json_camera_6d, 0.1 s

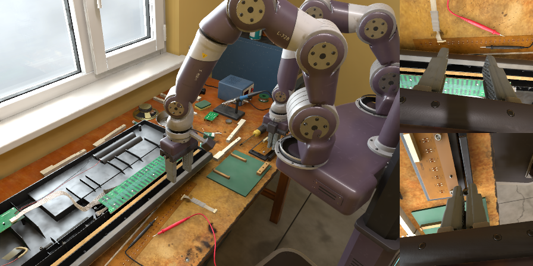R 276 45 1231, -3 82 57, 78 37 -50, 8. L -57 108 903, -3 82 57, -67 41 -63, 50. Base. Camera 1553, 4 -82 -57
{"right": {"position": [0.276, 0.045, 1.231], "rotation": [0.622, -0.428, 0.655, 0.782, 0.374, -0.499], "gripper": 0.008}, "left": {"position": [-0.057, 0.108, 0.903], "rotation": [0.745, 0.399, -0.534, -0.666, 0.406, -0.625], "gripper": 0.050}, "base": [0.000, 0.000, 0.000]}

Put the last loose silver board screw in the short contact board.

{"right": {"position": [0.303, 0.018, 1.272], "rotation": [0.638, -0.421, 0.645, 0.770, 0.381, -0.512], "gripper": 0.007}, "left": {"position": [-0.057, 0.108, 0.903], "rotation": [0.745, 0.399, -0.534, -0.666, 0.406, -0.626], "gripper": 0.050}, "base": [0.000, 0.000, 0.000]}
